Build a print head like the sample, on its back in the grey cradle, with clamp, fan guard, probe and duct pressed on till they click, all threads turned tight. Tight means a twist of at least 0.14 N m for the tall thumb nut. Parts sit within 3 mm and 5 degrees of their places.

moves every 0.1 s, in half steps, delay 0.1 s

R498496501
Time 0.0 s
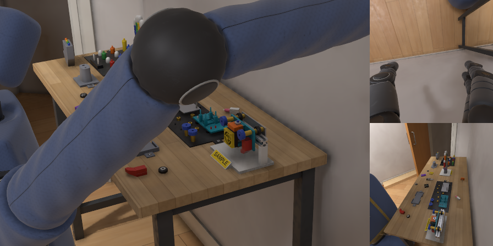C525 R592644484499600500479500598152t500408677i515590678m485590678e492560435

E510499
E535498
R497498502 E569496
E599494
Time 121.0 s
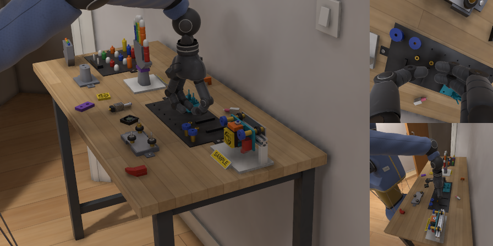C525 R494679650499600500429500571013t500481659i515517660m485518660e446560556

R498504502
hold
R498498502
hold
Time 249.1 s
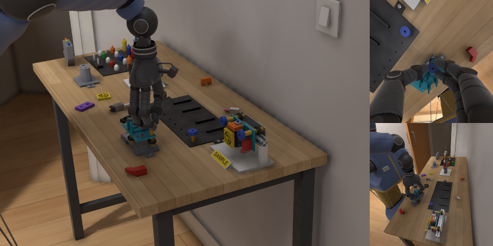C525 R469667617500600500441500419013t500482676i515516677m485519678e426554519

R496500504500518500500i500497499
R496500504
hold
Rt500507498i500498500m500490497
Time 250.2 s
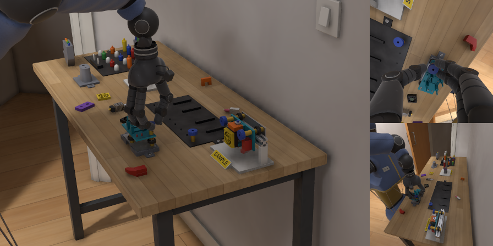C525 R469667617500600500430500429020t500478676i515517676m485524679e427555519

hold
R496496504
R498492502500496500500i500501500
R498492502500476500500
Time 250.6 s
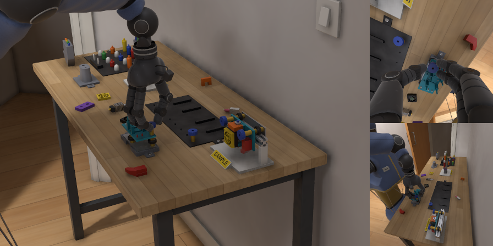C525 R468667617500600500431500428022t500478676i515521677m485524679e426555519

R496496502500456500500
R496498502500446500500i500498500e496494500
R498498502500448500500
R498496502500468500500
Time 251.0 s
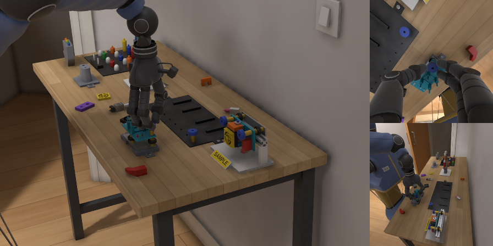C525 R468667617500600500457500410022t500478676i515521677m485524679e426553519

hold
Ri500499499
hold
R496498502t500503500i500498501m500494499
Rt500503501
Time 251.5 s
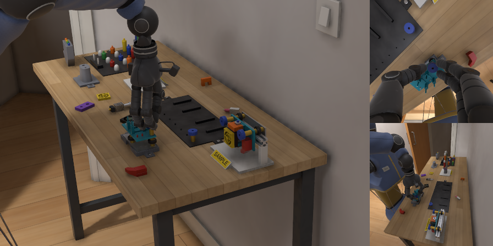C525 R468667617500600500465500406020t500478676i515520677m485523679e425553519

Rt500503500i500503501m500494499
Rt500499500m500495500
Rt500502499i500498499m500499499
Rt500506498i500494499m500496499
Rm500497498
hold
R498498502500504500500t500506498i500495498m500496498
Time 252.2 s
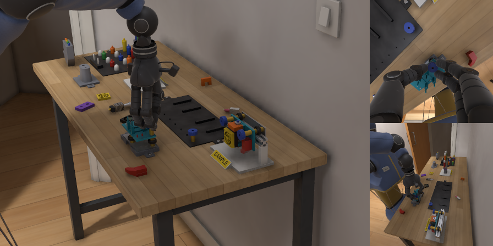C525 R468667617500600500465500406015t500481676i515519678m485518678e425553519

R500500500500524500500t500507497i500494498m500495498
R500502500500544500500
R500502500500554500500e506510496
R498502500500554500500t500508497i500494498m500493498
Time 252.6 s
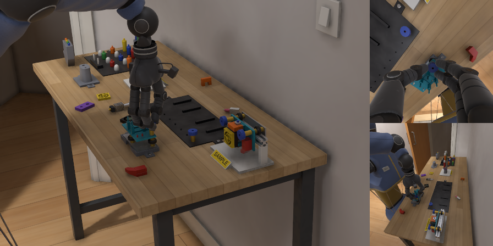C525 R468667617500600500450500414014t500481676i515518677m485518677e426554519

R498500502500536500500t500509497m500491498
Rt500510496m500490497
Rt500510497i500495499
hold
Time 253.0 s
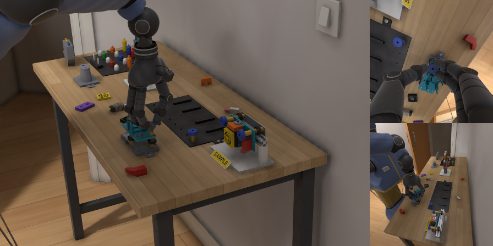C525 R469667617500600500429500429014t500482675i515517677m485519678e427555519

Rt500507498i500496499m500492498
Rt500502499i500498499m500497499
Rt500499500i500501500m500501500
Rt500498500i500502500m500502500
Rt500498500i500503500m500502500
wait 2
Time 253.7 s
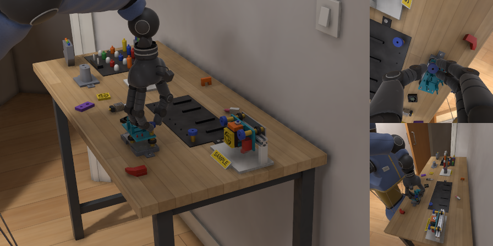C525 R469668617500600500429500430020t500479676i515521677m485522678e427555519

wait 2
R498494502
R498492502500494498500
R496494502498464498500
R496496502498432500500e496490506
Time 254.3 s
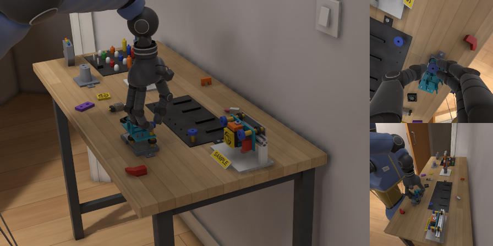C525 R469667617500600500433500426020t500479676i515521677m485522678e427555518

R496496504500416500500
R496496504500420500500e494492502
R496498500500450500500t500499500
hold
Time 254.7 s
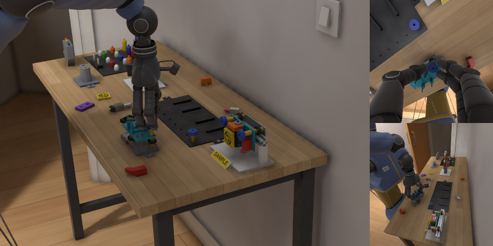C525 R468667617500600500486500401020t500478676i515521677m485522678e425552520

hold
R498498502t500499500i500501500
Rt500503501i500498501m500496500
Rm500495500
Rt500504500i500497501m500495500
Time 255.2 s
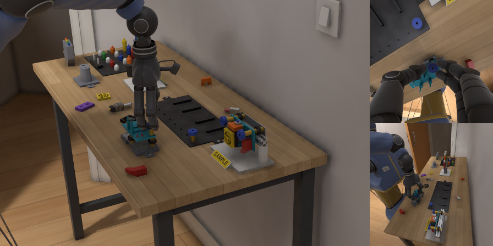C525 R468667617500600500486500401019t500479677i515521678m485521678e425552520

Rt500501500i500501500m500499500
Rt500505498i500497499m500496499
Rt500509496i500494497m500493497
Rt500512495i500491497m500490496
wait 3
R498500502500536500500
R500502502500572500500e510514496
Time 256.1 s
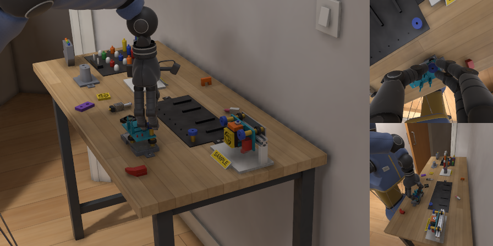C525 R468667617500600500483500401014t500482676i515518677m485519678e425553519

R500502500500584500500
R500500500500580500500
R498500502500550500500
Ri500498499m500488496
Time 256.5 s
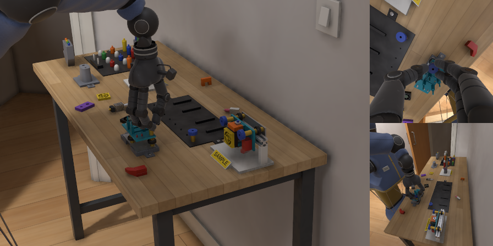C525 R469667617500600500435500424013t500482676i515515676m485520678e427555519

hold
R496500504500502500500
Re500500500
hold
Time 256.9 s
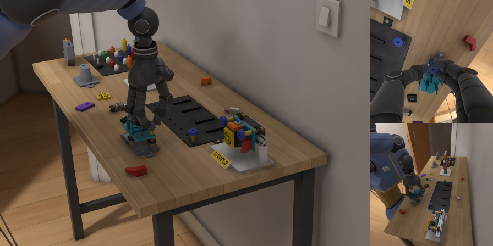C525 R469667617500600500430500429013t500482676i515515676m485521678e427555519

hold
Rt500507498i500499500m500490497
Rt500503499m500497499
Rt500499500i500501500m500501500
Rt500498500i500502500m500502500
Rt500497500i500504500m500503500
Rt500497500m500503500
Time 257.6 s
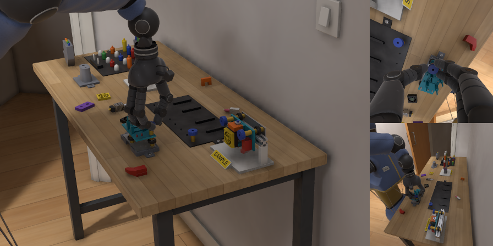C525 R469667617500600500429500429017t500480676i515516676m485523678e427554519

Ri500505501
Ri500504501m500500499
Ri500504501m500499500
hold
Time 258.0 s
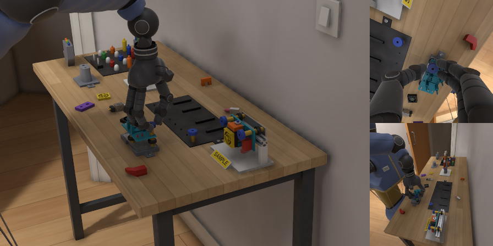C525 R469668617500600500429500429022t500478676i515521677m485525678e427555519

Ri500501500
Rt500498500
Ri500501501
Rt500496500i500504501m500502500
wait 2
Rt500498501
